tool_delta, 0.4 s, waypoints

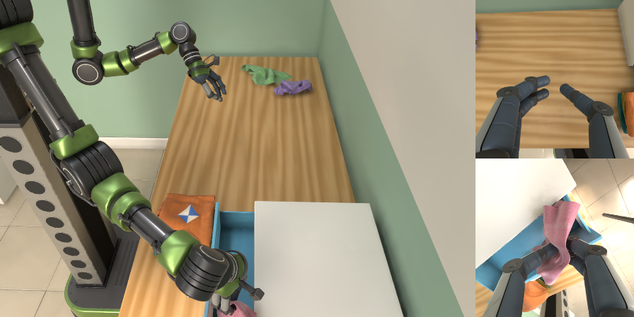R -22 796 394, 3 100 0, -56 2 -83, 0, tips 0 -4 141, 12 8 145, -12 8 145. L -73 707 1112, 56 83 -1, -13 7 -99, 15, tips 0 17 145, 12 -16 146, -12 -16 146. Base. Camera 1765, -1 67 74, 100 1 0

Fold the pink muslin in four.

R509501514499498473500t500513493i500485493m500486493 L500500500500500500500t500500500i500499500m500500500 B500500500
